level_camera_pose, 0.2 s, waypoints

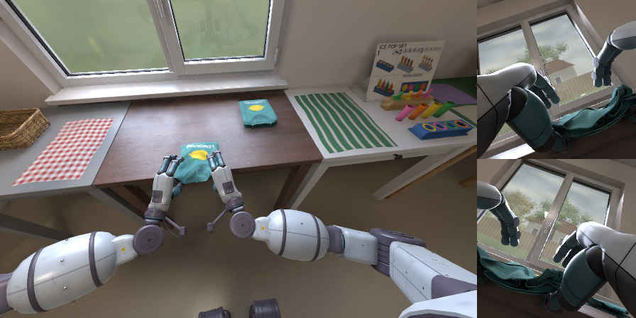R -103 519 372, -40 39 83, -6 -91 40, 66, tips 22 12 154, 30 99 155, 6 99 154. L -226 520 355, 17 39 90, 5 91 -40, 66, tips 22 -12 154, 30 -98 155, 6 -99 155. Base. Head -8 52. Camera 562, 0 79 62, 100 0 0
R474630343460539583494409540066t500500500i500500500m500500500 L444630339517539590505591460066t500500500i500500500m500500500 B500500500 E500500

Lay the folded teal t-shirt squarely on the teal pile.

R474630343460539583494409540058t500504500i500495500m500495500 L443630339517539590505591460059t500497500i500505500m500505500
